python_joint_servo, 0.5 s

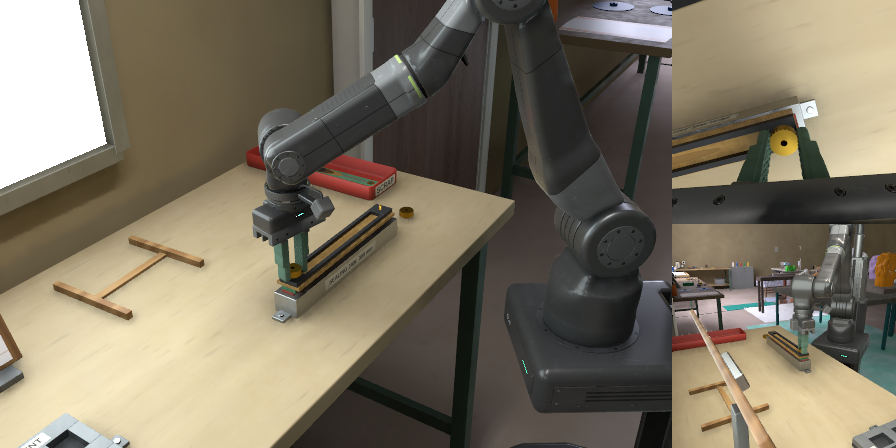R joints -7 34 87 0 60 53, 548 -1 77, 0 0 -100, 71 70 0, 26. Torso joints 410. Base. Camera 458 975 705, 2 -87 -49, -100 0 -3
arm.servo_j([-0.130, 0.586, 1.512, 0.002, 1.040, 0.918])
arm.gripper.move(0.026)
torso.move(0.410)
base.move(0.000, 0.000, 0.000)

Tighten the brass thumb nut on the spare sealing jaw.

arm.servo_j([-0.130, 0.586, 1.511, 0.001, 1.043, 1.541])
arm.gripper.move(0.000)
